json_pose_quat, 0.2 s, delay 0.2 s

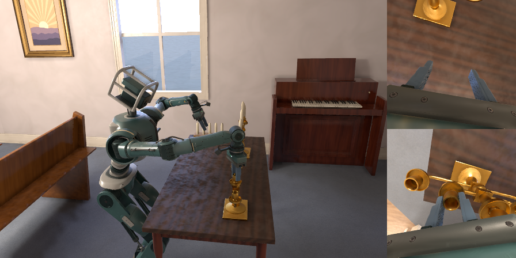R 615 -290 243, 0 0 -100, -48 88 0, 29. L 378 389 236, 41 -1 -91, 0 -100 1, 73. Base. Camera 661 -1538 930, -18 92 -34, 98 18 -3
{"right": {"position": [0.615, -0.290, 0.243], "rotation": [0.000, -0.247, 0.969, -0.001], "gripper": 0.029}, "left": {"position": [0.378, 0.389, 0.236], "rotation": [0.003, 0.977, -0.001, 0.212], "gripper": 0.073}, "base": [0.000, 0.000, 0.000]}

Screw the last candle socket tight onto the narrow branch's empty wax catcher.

{"right": {"position": [0.614, -0.291, 0.243], "gripper": 0.044}}
